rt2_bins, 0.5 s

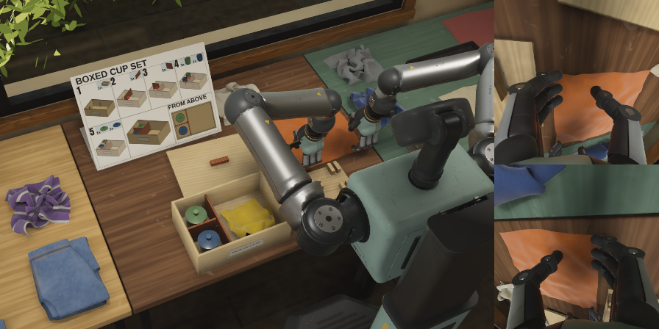R 504 -190 39, 28 1 -96, -96 -1 -28, 44, tips 0 -31 145, 23 30 147, 0 30 147, -23 30 147. L 506 11 41, 28 -1 -96, 96 1 28, 44, tips 0 31 145, 23 -30 147, 0 -30 147, -23 -29 147. Base. Camera -526 773 1554, 55 -30 -78, -42 -90 5

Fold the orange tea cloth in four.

0 149 127 130 128 150 128 165 128 128 128 128 128 128 128 128 128 128 128 128 149 125 130 128 150 128 164 128 128 128 128 128 128 128 128 128 128 128 128 128 128 128
